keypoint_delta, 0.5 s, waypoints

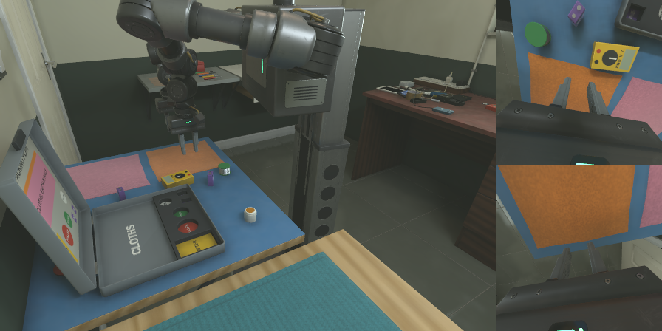R -296 440 1097, 0 100 0, -88 0 -47, 32. L -201 439 896, 0 100 0, -89 0 -46, 32. Base. Camera 1329, 0 49 87, 100 0 0

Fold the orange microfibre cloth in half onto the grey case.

R498577501502500498500500500 L503578503498499502499499500 B500500500
